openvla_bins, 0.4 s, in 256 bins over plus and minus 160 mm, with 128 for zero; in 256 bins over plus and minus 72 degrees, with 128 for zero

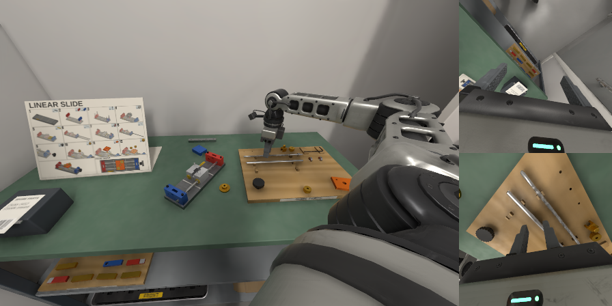R 153 -4 620, -1 81 59, 43 -53 73, 30. L -451 108 94, 0 81 59, -73 40 -55, 110. Base. Head -43 36. Camera 444, 0 -81 -59

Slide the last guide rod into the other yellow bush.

172 134 135 128 92 101 70 128 128 128 128 128 128 255 128 128 128 128 128
